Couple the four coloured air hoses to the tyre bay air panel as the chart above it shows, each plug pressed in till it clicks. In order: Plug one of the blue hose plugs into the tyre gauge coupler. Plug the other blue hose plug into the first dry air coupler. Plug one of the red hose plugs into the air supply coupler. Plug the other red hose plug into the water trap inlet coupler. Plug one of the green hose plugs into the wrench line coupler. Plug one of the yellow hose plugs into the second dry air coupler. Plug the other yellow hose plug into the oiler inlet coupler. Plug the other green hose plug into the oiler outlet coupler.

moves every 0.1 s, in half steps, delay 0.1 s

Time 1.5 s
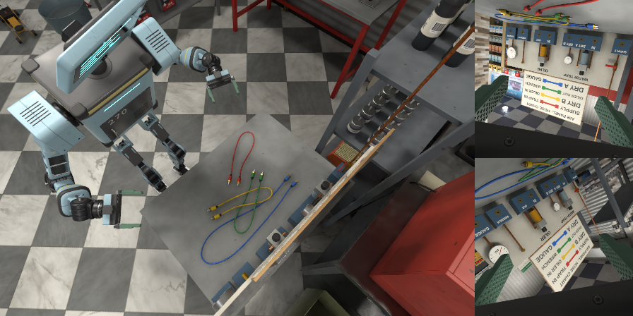C564 R403728312600508500503468595110e293756355 L482728442534514407594492533110e401743532

hold
R500492500e495490494 L500492500
R500472500499500498500e486468487 L500474500499500498500e502486499
R500454500e482448482 L500456500498500496500e504474498
R500446500499500498500e482440482 L500448500e504466500
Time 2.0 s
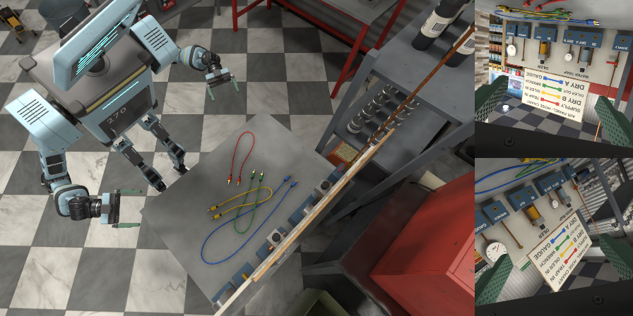C564 R403722312600507500502469595110e291750353 L482722442534513407594491533110e402740532

R500448500e483440484 L500450500e506464503
R501460502e485442488 L500460500e506466503
R500478500501500502500e484446495 L500476500501500502500e500468504
R500502500502500504500e483462498 L500498500502500504500e497478504
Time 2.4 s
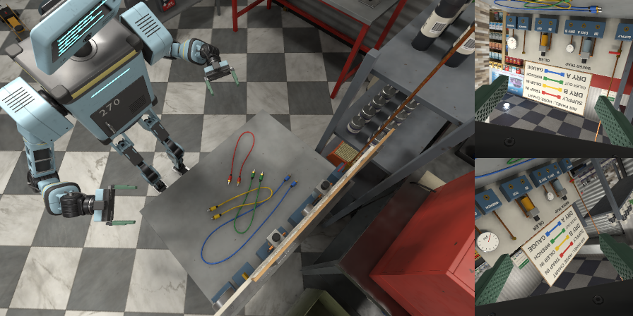C564 R403712312600506500502469595110e287737350 L482713442534513407594491533110e403732532

R500514500e487484498
Re495498498
L498496501500500500500
hold
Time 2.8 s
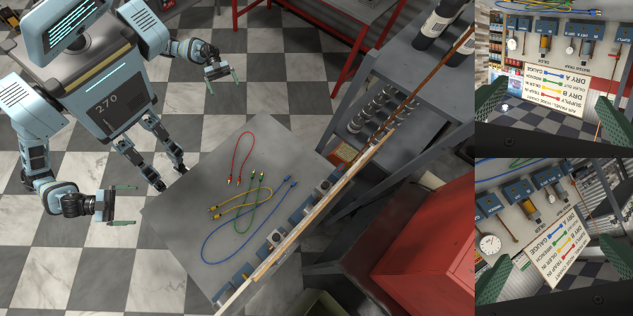C564 R403714312600508500503468595110e286735350 L482714442534514407594492533110e402731533

hold
hold
R503494501502500499500
R505490502504498495500
R510488502507498492500e507502496
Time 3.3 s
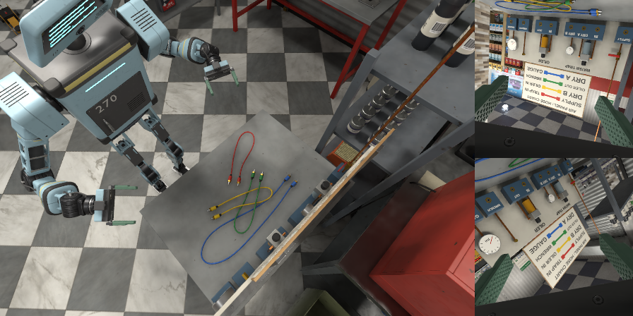C564 R404713312600507500502467594110e287735349 L482714442534514407594492533110e402731533

R513484502511498490500e510502493
R517480502514498488500e512504494
R519478501515498485500e517504493
R522472500516498483500e519504493
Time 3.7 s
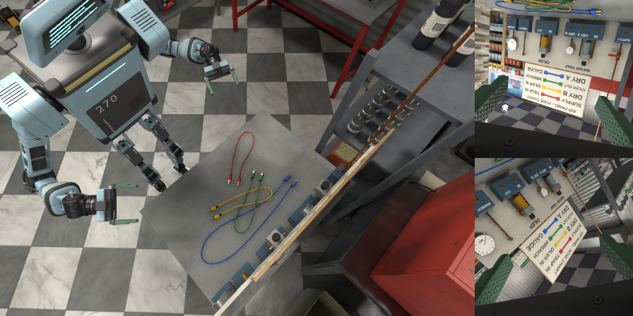C564 R407710313600499502498459591110e289736348 L482714442534514407594492533110e402731533

R524472499520498483500e522504491
R525468496524496481500e526504489
R526468493527496479500e527504486
R528466490529498478500e528504485
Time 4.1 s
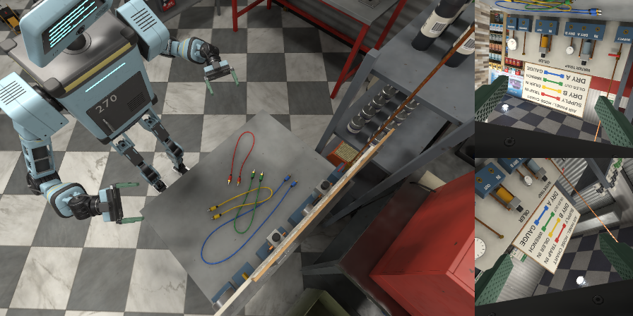C564 R413703312599484503489445583110e295737345 L482714442534514407594492533110e402731533

R531468486532500479500e533502485
R534470482535500482500e535500484
R536474479538498482500e536500483
R539480475541500483500e540500481
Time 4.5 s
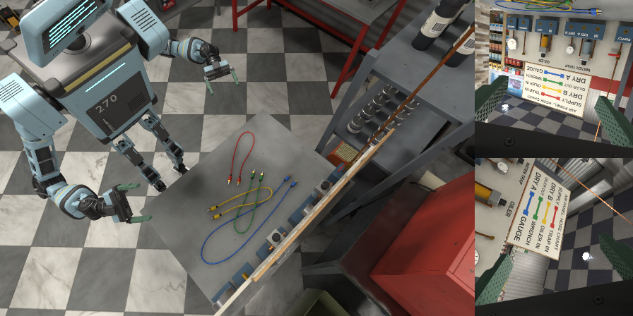C564 R420696309595469497478428566110e302737342 L482714442534514407594492533110e402731533

R543486473543500487500e540498481
R546492472545500490500e542494481
R550498470545500492500e543492478
R555510471548500497500
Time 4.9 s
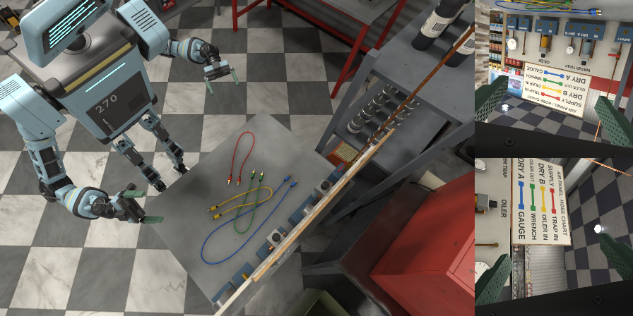C564 R428693303592462487471415543110e310736339 L482714442534514407594492533110e402731533

R560522476548500502500
R561526479550500505500
R566538484550498510500e547484478
R567544490547496516500e548482480
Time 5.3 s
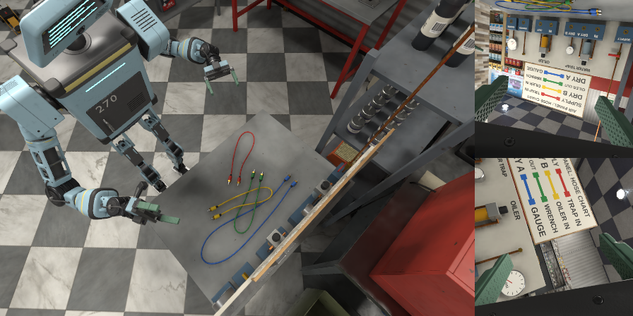C564 R443698297592471473471404504110e322733332 L482714442534514407594492533110e402731533

R566552502547496521500e547478478
R565556512546496523500e544474477
R562564520543494527500e545474479
R556566525543492530500e543472478
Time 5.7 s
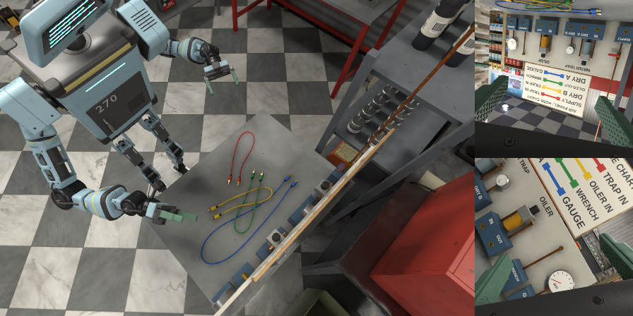C564 R456708297595492469484405473110e330730329 L482714442534514407594492533110e402731533

R549566533540490533500e541468479
R539562536537488533500e538466478
R527556535534488530500
R518556534532488531500
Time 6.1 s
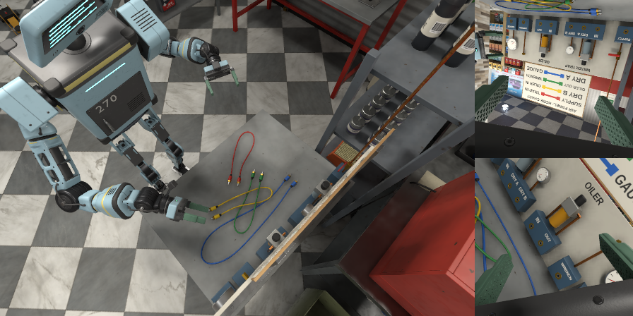C564 R468724304595526480510419442110e341721324 L482714442534514407594492533110e402731533

R509546531531490529500
R503544528528490528500e521464480
R499540528528490528500e521462480
R494532523527492526500e519464481
